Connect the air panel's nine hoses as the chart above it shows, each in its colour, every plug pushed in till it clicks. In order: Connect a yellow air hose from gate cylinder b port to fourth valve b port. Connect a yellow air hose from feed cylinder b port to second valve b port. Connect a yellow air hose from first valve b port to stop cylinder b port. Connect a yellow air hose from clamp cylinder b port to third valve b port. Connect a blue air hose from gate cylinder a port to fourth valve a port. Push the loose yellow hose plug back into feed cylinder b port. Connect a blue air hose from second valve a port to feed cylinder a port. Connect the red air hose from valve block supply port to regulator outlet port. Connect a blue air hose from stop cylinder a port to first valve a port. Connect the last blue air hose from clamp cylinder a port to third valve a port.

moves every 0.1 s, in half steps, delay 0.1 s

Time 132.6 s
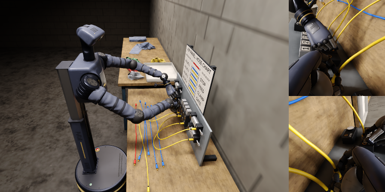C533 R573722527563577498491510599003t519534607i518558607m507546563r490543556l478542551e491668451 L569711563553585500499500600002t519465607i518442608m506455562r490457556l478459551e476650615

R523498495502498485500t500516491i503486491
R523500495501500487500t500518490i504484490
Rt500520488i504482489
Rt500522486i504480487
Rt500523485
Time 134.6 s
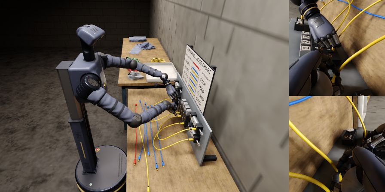C533 R570722527570572499491510599003t518533607i518561608m506543573r490541565l479539559e487672447 L570711564553585501499500600002t519465607i518442608m506455562r490457556l478459551e476650615

L500498500
hold
Rt500503499i500497500
Rt500505499i500495500
hold
Rt500498500i501495500
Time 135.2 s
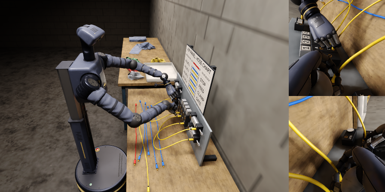C533 R570723527570572499491510599000t518536606i518557608m506543574r490541566l479539559e487672447 L570711564553585501499500600002t519465607i519442608m506455562r490457556l478459551e476650615

Ri500499500
Rt501506496i502492495m500501499r500500499l500500499
Rt502517490i503485489m500500497r500500497l500500497
Rt502519489i503484488l501500497
Rt502517491i503485490m500500497r500500497
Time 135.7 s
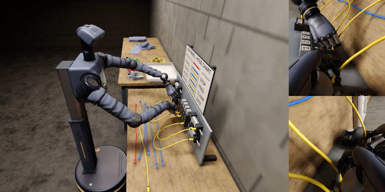C533 R570723527570572499491510599000t518536606i519555607m506543572r490541564l478539557e487672447 L570711564553585501499500600002t519465607i519442608m506455562r490457556l478459551e476650615

R500498500m500500497r500500497l501501498
Rm500500497l501501498
R509498499t502519488i504482488m500500497r500500497l500500498
R516498499t503521486i505481486m500500497l500500498
R522496498t503522485i505479485m500500497r500501497l500500498
